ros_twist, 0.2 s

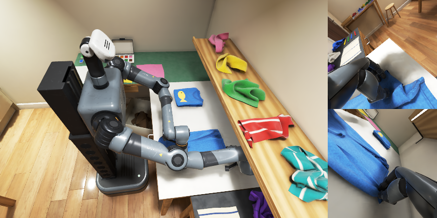R 709 -250 824, 14 8 -99, 8 99 9, 0, tips 15 41 123, 24 51 125, 6 53 125, -13 48 121. L 396 -242 823, 0 20 -98, 0 98 20, 28, tips 17 -24 123, 25 -68 124, 6 -69 124, -15 -69 121. Base. Camera 230 -573 1721, 13 63 -77, 99 -14 5

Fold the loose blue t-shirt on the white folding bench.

right_twist: {linear: {x: 0.000, y: 0.000, z: 0.000}, angular: {x: 0.00, y: 0.00, z: 0.00}}
right_gripper: {position: 0.000}
right_thumb: {thumb_x: 0.000, thumb_y: 0.000, thumb_z: 0.000}
right_index: {index_x: 0.000, index_y: 0.000, index_z: 0.000}
right_middle: {middle_x: 0.000, middle_y: 0.000, middle_z: 0.000}
right_ring: {ring_x: 0.000, ring_y: 0.000, ring_z: 0.000}
left_twist: {linear: {x: -0.006, y: -0.062, z: 0.000}, angular: {x: 0.00, y: 0.00, z: 0.00}}
left_gripper: {position: 0.032}
left_thumb: {thumb_x: 0.000, thumb_y: 0.000, thumb_z: 0.000}
left_index: {index_x: 0.005, index_y: -0.008, index_z: 0.000}
left_middle: {middle_x: 0.000, middle_y: 0.000, middle_z: 0.000}
left_ring: {ring_x: 0.000, ring_y: 0.000, ring_z: 0.000}
cmd_vel: {linear: {x: 0.000, y: 0.000}, angular: {z: 0.00}}
